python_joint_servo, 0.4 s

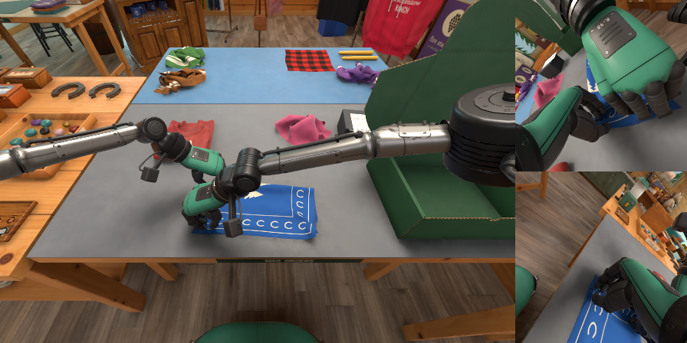R joints 92 18 -112 100 84 -30 -5, 373 125 16, 0 3 -100, 3 100 3, 10, tips 15 31 125, 21 56 126, 4 57 125, -13 57 122, -28 58 110. L joints 79 49 -93 91 112 -50 -61, 482 118 15, 0 -2 -100, -3 100 -2, 15, tips 15 -31 124, 21 -63 125, 4 -60 125, -13 -54 122, -28 -59 109. Torso joints 250. Base. Head 0 43. Camera 132 0 499, 65 0 -76, 0 -100 0
right.servo_j([1.606, 0.310, -1.946, 1.749, 1.472, -0.523, -0.094])
right.gripper.move(0.010)
right.move_thumb(0.015, 0.031, 0.125)
right.move_index(0.021, 0.056, 0.126)
right.move_middle(0.004, 0.057, 0.125)
right.move_ring(-0.013, 0.057, 0.122)
right.move_little(-0.028, 0.058, 0.110)
left.servo_j([1.379, 0.862, -1.617, 1.590, 1.958, -0.876, -1.068])
left.gripper.move(0.015)
left.move_thumb(0.015, -0.031, 0.124)
left.move_index(0.021, -0.063, 0.125)
left.move_middle(0.004, -0.060, 0.125)
left.move_ring(-0.013, -0.054, 0.122)
left.move_little(-0.028, -0.059, 0.109)
torso.move(0.250)
base.move(0.000, 0.000, 0.000)
head.move(-0.001, 0.749)

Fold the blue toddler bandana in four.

right.servo_j([1.598, 0.316, -1.951, 1.750, 1.469, -0.516, -0.100])
right.gripper.move(0.000)
right.move_thumb(0.015, 0.042, 0.124)
right.move_index(0.021, 0.047, 0.124)
right.move_middle(0.004, 0.049, 0.125)
right.move_ring(-0.013, 0.048, 0.122)
right.move_little(-0.028, 0.049, 0.109)
left.servo_j([1.376, 0.854, -1.615, 1.585, 1.959, -0.874, -1.067])
left.gripper.move(0.002)
left.move_thumb(0.015, -0.039, 0.124)
left.move_index(0.021, -0.057, 0.125)
left.move_middle(0.004, -0.052, 0.125)
left.move_ring(-0.013, -0.047, 0.122)
left.move_little(-0.028, -0.050, 0.109)
